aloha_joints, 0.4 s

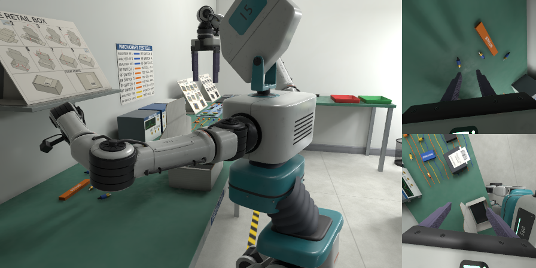R joints 145 23 -106 68 -45 114 -33, 413 -151 363, 0 0 -100, -99 14 0, 108. L joints 93 79 -83 96 -65 79 -86, 472 356 88, 22 -47 -86, 94 -14 32, 44. Torso joints 226. Base. Camera -327 853 461, 58 -77 -26, -80 -60 -1
[1.629, 1.382, -1.453, 1.670, -1.140, 1.380, -1.508, 0.35, 2.524, 0.395, -1.851, 1.195, -0.781, 1.988, -0.580, 0.84, 0.226, 0.000, 0.000, 0.000]

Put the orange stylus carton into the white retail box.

[1.526, 1.299, -1.477, 1.316, -0.978, 1.345, -1.426, 0.35, 2.524, 0.394, -1.852, 1.195, -0.782, 1.989, -0.581, 0.84, 0.226, 0.000, 0.000, 0.000]
